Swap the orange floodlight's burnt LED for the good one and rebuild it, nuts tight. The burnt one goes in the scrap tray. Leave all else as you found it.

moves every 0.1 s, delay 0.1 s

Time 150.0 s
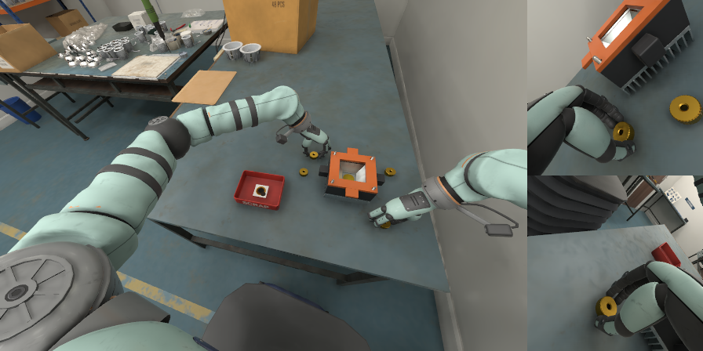C556 R564613286500600500400500497025t513520605i518558606m503558605e624548230 L529613343500600500401500516024t513479604i518443606m503442605e441562319

Rt501511497 Lt501492498i499504498m500500499
Rt501507499i500494499m500497500 Lt501488497i499508498m500505498
Lt501490498m500504499
R499499499t500506499
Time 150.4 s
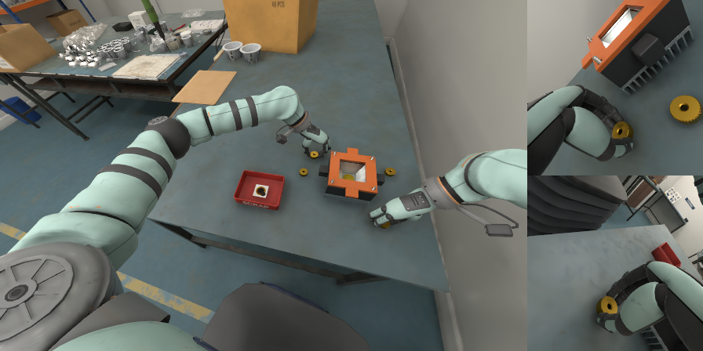C556 R564613286500600500400500497021t513523604i518557605m503556605e624548230 L529613343500600500401500516021t513477604i517444605m503443605e441562319

hold
hold
R499492499500499500500 L499493499500498500500t500491498
R499485500500498500500 L500486499500494500500
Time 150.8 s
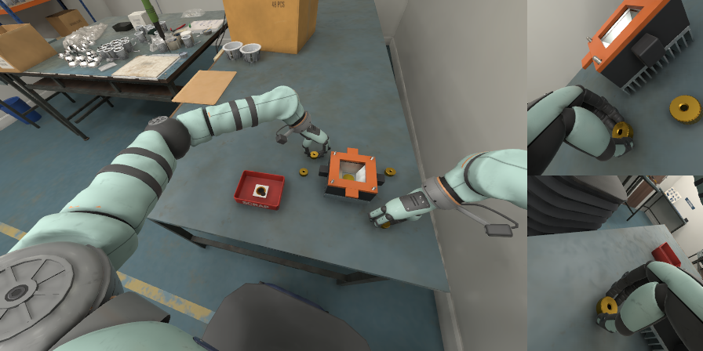C556 R564613286500600500400500497021t512523604i518556605m503556605e624548230 L529613343500600500401500516021t513477604i517444605m503443605e441562319

R499476501500496500500 L500477498500488500500
R498467502500493500500 L501471496500482500500
R496461507500490500500t501507498m500498499 L503468494500478500500
R493459512500489500500t501509498i500494499 L506468491500476500500
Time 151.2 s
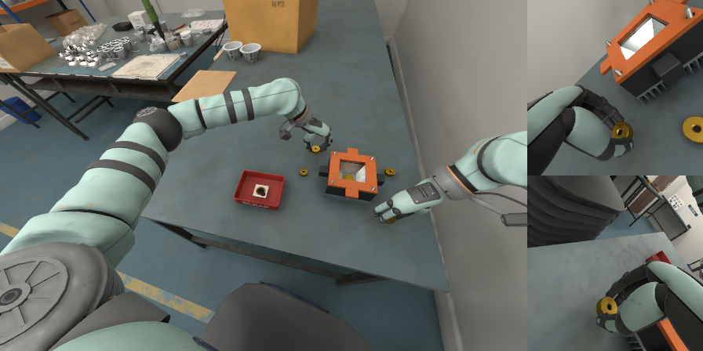C556 R563601287500600500401500489021t512523604i518557605m503556605e623542233 L530603343500600500400500494021t512477604i517444605m503443605e437553320

R489464521500489500500t501510497i499493498 L509469488500475500500
R487472527500490500500e480490534 L511471484499475500500
R487483525500492500500t501510497i499492498m500496499 L514475480499475500500
R490492519501494499500 L516479479500476500500
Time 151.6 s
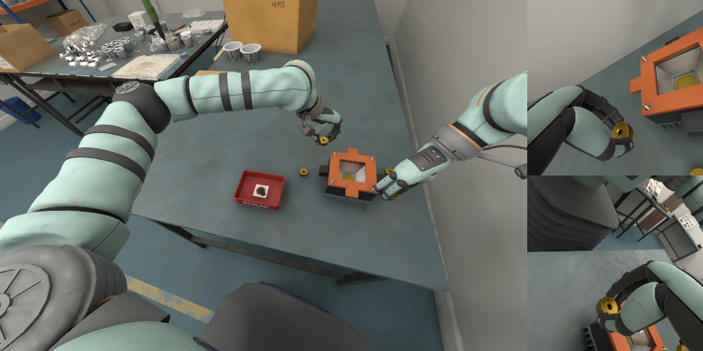C556 R559588297500600500404499473021t512523604i517557605m503556605e616538245 L535591337500600500409499458021t512477604i517444605m503443605e441541320

R495497510 L514488481500479499500
R498498502 L511496485500484499500
L505499492500491500500
L501499497
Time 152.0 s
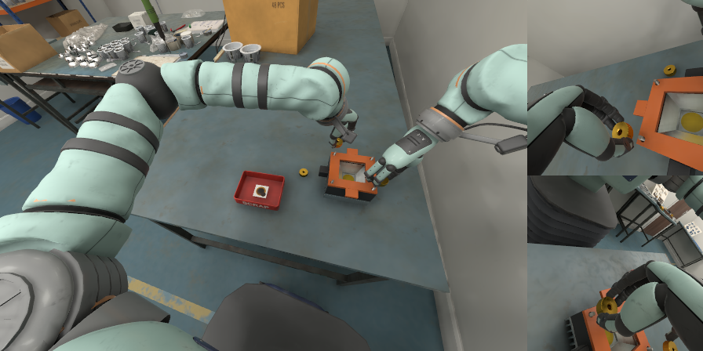C556 R556587301500600500405500469020t512523604i517556605m503556605e613538248 L540587330500600500425500434021t512477604i517444605m503443605e448536320

hold
hold
R499504499 L498504498
R500510499 L497510498
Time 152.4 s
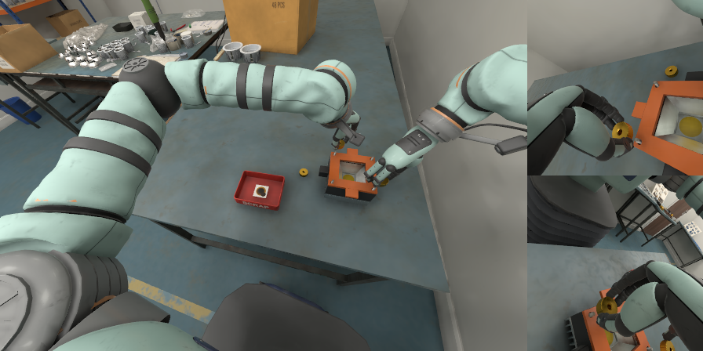C556 R557587301500600500405500469020t512523604i517556605m503556605e614539248 L541587330500600500426500433021t512477604i517444605m503443605e448537320

R500511500 L498511499
R499509500 L499509499
R499507499 L499507499
R499505499500500500500 L499505499
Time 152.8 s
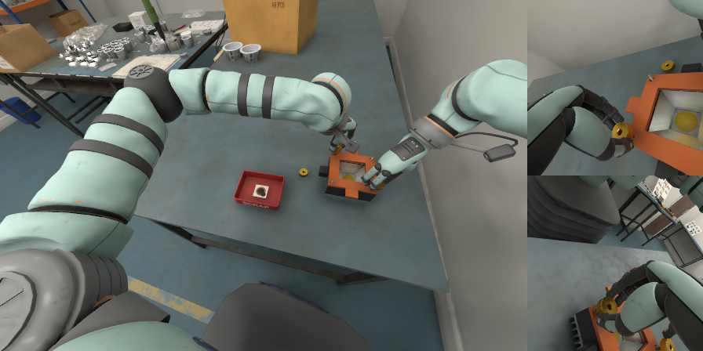C556 R557592302500600500405500469020t512523604i517556605m503556605e613542249 L540593330500600500425500433021t512477604i517444605m503443605e448540320

R499504499 L499503499e502501500
R499503499 L499503499
hold
R499499499
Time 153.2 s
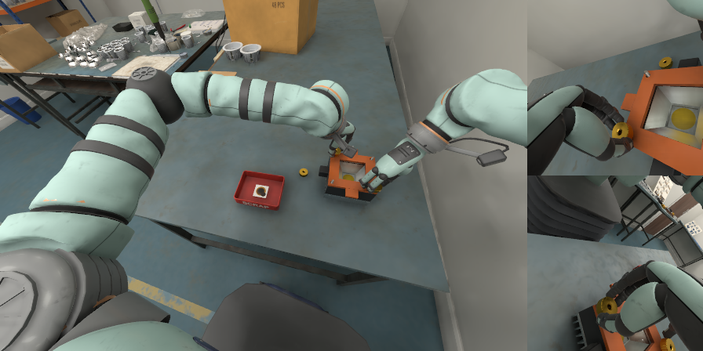C556 R556595302500600500405500469020t513523604i517556605m503555605e613543249 L540595330500600500426500433021t512477604i517444605m503443605e448540320

hold
hold
R499499499500524500500t501513497i500491498 L499499499500523500500t502489497i500508498m500504499
R499499499500547500500t502520494i500487496m501494498e519490472 L498499499500547501500t502483494i500513496m500506498
R500499499500555500500i499486496 L498499499500555500500t502482494
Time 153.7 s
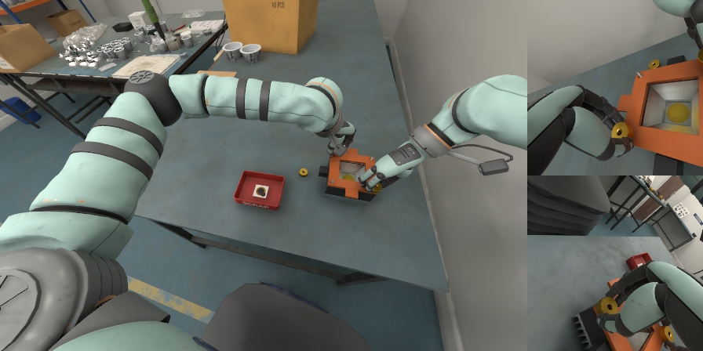C556 R556595301501600500400501504020t512523604i518555605m503555605e618540242 L540595330499600500407499463020t513476604i517444605m503443605e445542321

R500499499500556500500 L499499500500555499500t502482494i500514496m501507498
R499499500501552500500 L499499500499552499500
R499499499501547500500 L500499499500548500500
R500499499500545500500 L500499499500546500500i499513496
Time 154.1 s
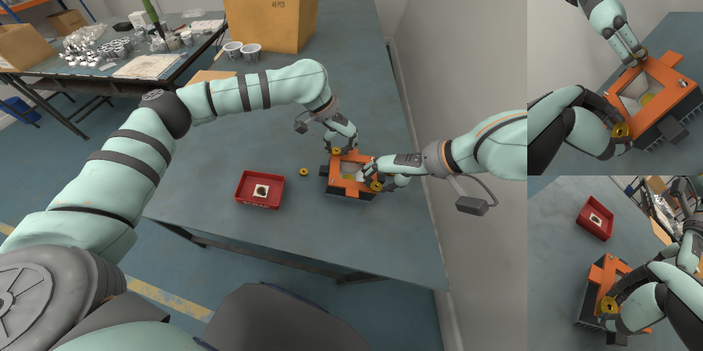C556 R557594302501600500427501568019t512524604i518556605m504555605e621532235 L540595330499600500405499532019t513476604i518445605m503444605e447549321

R499500499500547500500 L500499499500547500500
R499499500501547500500t502517495i500488496 L500499498500547500500t501484495i499510497m500505498
R500499500501532501500t501507498i500495498m500498499 L500499498500532500500t500493498i500504499m500502499
R500499500501511500500t501500500i500501500m500501500 L500498498501511500500t499500500i500499500m500499500
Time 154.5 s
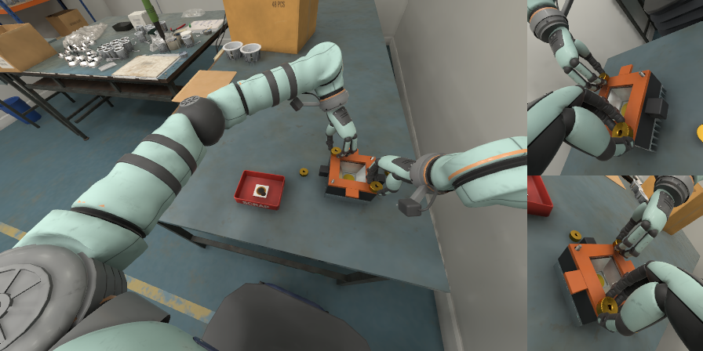C556 R556594302500600500485500599020t512523604i518555605m504555605e619528237 L539595330500600499446501584020t514477604i518446605m504445604e464553318

R500497499500486499500t500499500i499502500 L500497498501486501500t499500500i500498500m500498500
R500496498499464499500t500499500i499502500m500502500 L500495498501464501500t499500500i500498500m500497500
R500496498499454500500t500498500i500502500m500503500 L499495498501454500500t500500499i500497500m500497500
R499496499500454501500t500496500i500504500m500505500 L499496498500454499500t500503499i500495500m500495500
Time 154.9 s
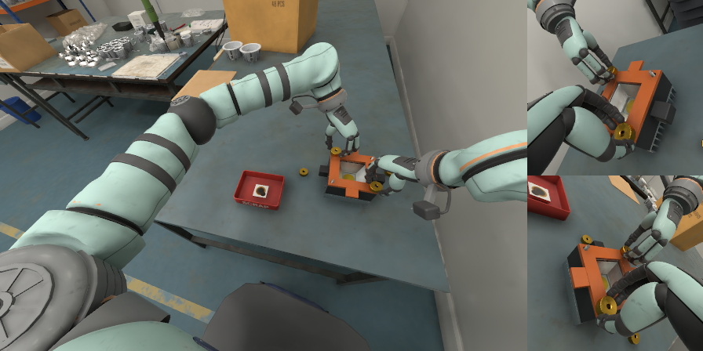C556 R556594301501600499447502585025t512521604i517559605m503558605e620528234 L540593330499600500417499556025t513480604i518443605m503442605e454552319

R499496500501455501500t500493500i500507500m500507500e502520504 L499497499500455499500t500506499i500493500m500495500
R500498500501451500500i500505500m500505500 L499498499500452500500t500506500e479484502
R500499499500447500500 L500499499500448500500t500503501m500497501
R499499499500450501500 L500499500500450499500t500501501
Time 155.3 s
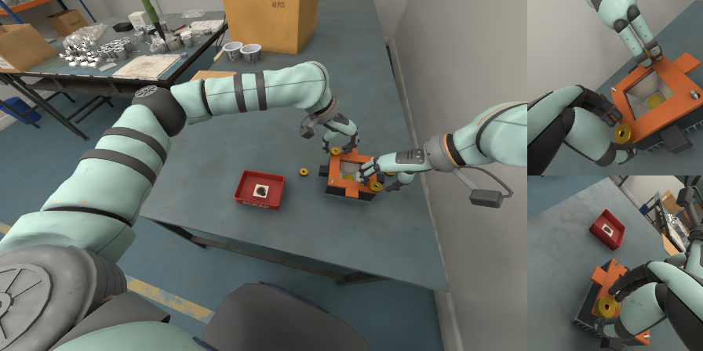C556 R557593302501600500407501537036t512515604i518565606m503564605e621535236 L539594330499600500400499495035t513485604i518437605m503437605e445547321

R499498499500456501500t501503500i500498500m500499500 L500497500500457499500t500499500i499501500m500500501
R499500498500466500500t501509500i500493500m500494500 L500499499500466499500t500493500i499507500m500507500
R499502499500475500500t501512500i500488500m500488500 L500502499500475499500t500488500i500512500m500512500
R499502499500485500500t500503500i500495500m500496500 L500502499500485500500t500498500i500502500m500502499
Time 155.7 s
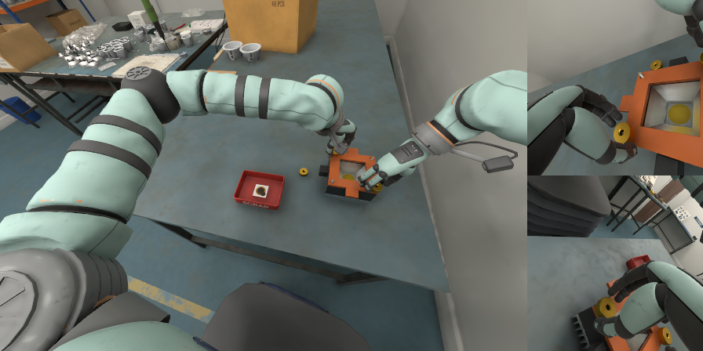C556 R557594301499600500404499473025t513521605i518559606m503559605e614543248 L540594330500600500422500437026t513480604i518442605m503442606e447539320

Rt500506499i500495499m500498500 L500500499500494500500t500494499i500503499m500502499
R499499499500499499500t501513496i500492497m500499498 Lt501488497i499506498m500503498
R499499499500501499500t501519494i500489496m500496498 L499499499500501500500t502481494i499511497m500506498
R499499499500518500500t501513496i500493498m500497499e507496490 L499499499500517500500
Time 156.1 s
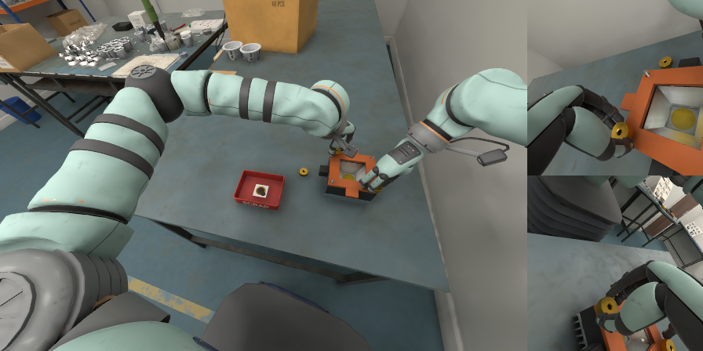C556 R556594301500600500405500469021t513523604i518556605m503557605e613543249 L540594330500600500426500433021t513477604i518444605m503443605e448539320

R499499499500540500500t501514496i499492498 L498499499500540501500t501486496m500506499
R499499499500552499500t501512496i499494498 L498498499500552500500t500488497i500508498
R499499499500555499500i499492498 L499498500500555499500t500486496i500510497m501507498
R499499500501553500500t502515495i499490497m500496499e506473481 L499499500500553499500t501483494i500512496m501508497
